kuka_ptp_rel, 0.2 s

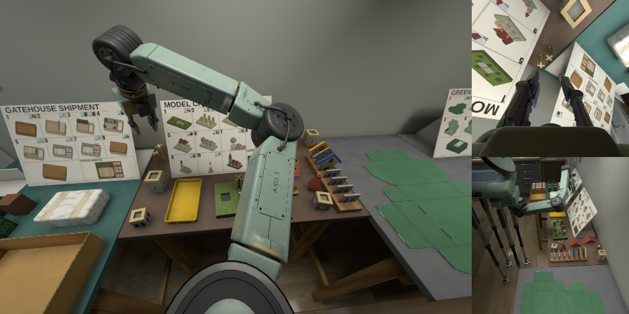R joints 27 106 -64 99 -85 92 36, 718 254 1064, 33 26 -91, -64 77 -1, 40. Torso joints 609. Base. Head -5 43. Camera 239 -7 1345, 73 -7 -68, -9 -100 0

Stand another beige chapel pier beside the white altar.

PTP_REL {A1 -0.41, A2 -0.95, A3 0.54, A4 -0.87, A5 2.06, A6 0.79, A7 -7.93}
